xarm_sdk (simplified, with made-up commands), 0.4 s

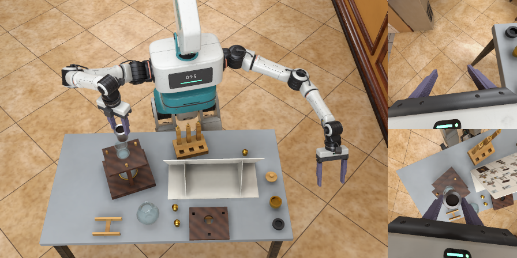R 373 -343 361, 0 1 -100, 65 76 1, 57. L 650 534 71, 50 -4 -86, -7 -100 0, 96. Base. Camera 1440 -228 1655, -61 11 -79, 20 98 -2
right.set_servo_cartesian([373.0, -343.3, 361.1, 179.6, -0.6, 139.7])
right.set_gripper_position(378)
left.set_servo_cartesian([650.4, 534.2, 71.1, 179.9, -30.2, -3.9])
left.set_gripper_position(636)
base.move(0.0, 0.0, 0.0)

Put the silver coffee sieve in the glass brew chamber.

right.set_servo_cartesian([374.8, -358.9, 330.9, 180.0, -0.4, 139.7])
right.set_gripper_position(312)
left.set_servo_cartesian([650.4, 534.3, 71.0, 179.9, -30.2, -3.9])
base.move(0.0, -0.1, 0.0)
